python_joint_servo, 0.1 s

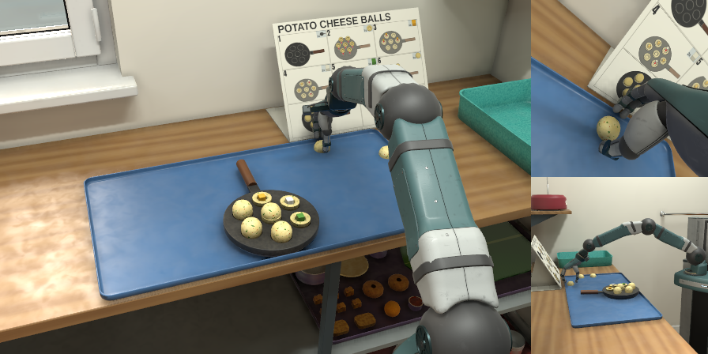R joints 48 53 61 29 0, 568 -547 31, 0 0 -100, 67 -74 0, 50, tips 15 15 125, 24 79 125, 7 79 125. Torso joints 489. Base. Camera -2 562 775, 46 -68 -57, -83 -56 1
arm.servo_j([0.843, 0.924, 1.060, 0.513, -0.003])
arm.gripper.move(0.050)
arm.move_thumb(0.015, 0.015, 0.125)
arm.move_index(0.024, 0.079, 0.125)
arm.move_middle(0.007, 0.079, 0.125)
torso.move(0.489)
base.move(0.000, 0.000, 0.000)

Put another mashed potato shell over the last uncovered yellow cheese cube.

arm.servo_j([0.843, 0.913, 1.082, 0.500, -0.003])
arm.move_thumb(0.015, 0.014, 0.125)
